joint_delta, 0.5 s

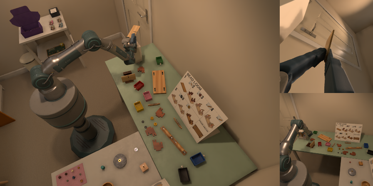R joints 23 68 80 -50 -86 95, 812 -131 287, 84 47 27, -38 17 91, 3. Torso joints 264. Base. Camera -55 -995 1164, 39 41 -82, 61 -78 -10

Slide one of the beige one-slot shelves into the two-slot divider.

R576602264173457844497 B500500500
